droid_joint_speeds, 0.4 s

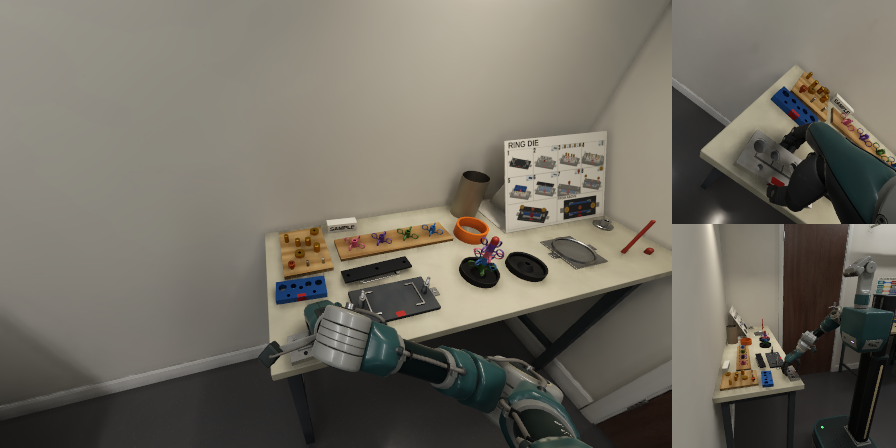R joints 32 33 -53 135 17 -100 58, 414 -34 16, 0 1 -100, 99 11 0, 52, tips 15 14 124, 24 81 125, 6 81 125, -10 40 61, -21 40 55. Torso joints 618. Base. Head -11 38. Camera 137 -19 552, 77 -15 -62, -19 -98 0

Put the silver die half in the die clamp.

[0.07, -0.02, 0.06, 0.05, 0.09, -0.11, -0.01, 0.61, -0.002, -0.023, 0.009, 0.001, 0.015, 0.004, -0.001, 0.014, 0.005, 0.000, 0.002, -0.006, -0.001, 0.003, -0.006, 0.000, 0.000, 0.000, 0.000, 0.00, 0.00]
